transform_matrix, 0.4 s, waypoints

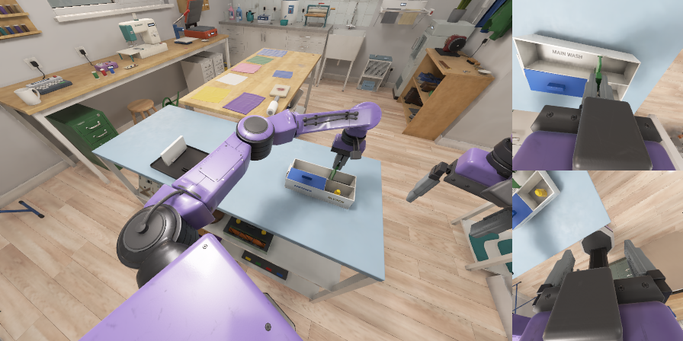R 481 -91 299, 0 0 -100, 0 -100 0, 94. L 653 150 122, 0 0 -100, 35 -94 0, 9. Base. Head 45 48. Camera 106 55 600, 47 47 -75, 70 -71 0
right matrix: 1.000 -0.001 0.000 0.481 -0.001 -1.000 0.000 -0.091 0.000 0.000 -1.000 0.299; gripper: 0.094
left matrix: 0.938 0.347 0.002 0.653 0.347 -0.938 0.003 0.150 0.003 -0.002 -1.000 0.122; gripper: 0.009
base: 0.000 0.000 0.000
head: 0.778 0.841

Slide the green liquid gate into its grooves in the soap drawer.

left matrix: 0.940 0.341 -0.006 0.654 0.341 -0.940 0.001 0.150 -0.005 -0.003 -1.000 0.120; gripper: 0.000
base: 0.000 0.000 -0.001
head: 0.770 0.838
